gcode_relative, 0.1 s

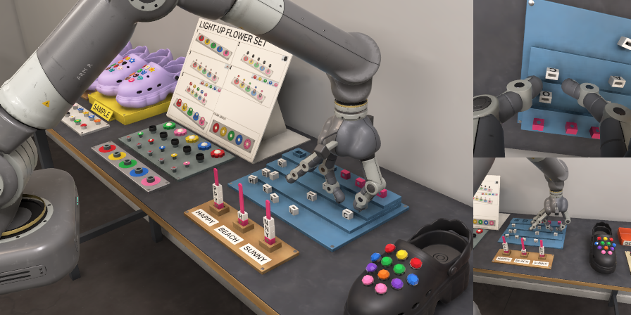R 682 5 55, 0 0 -100, -51 86 0, 23, tips 0 -24 175, 30 125 157, 0 22 178, -30 124 157. Base. Camera 277 -920 666, 18 87 -45, 97 -23 -7

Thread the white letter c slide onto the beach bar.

G91 G1 X0.4 Y0.0 Z-5.6
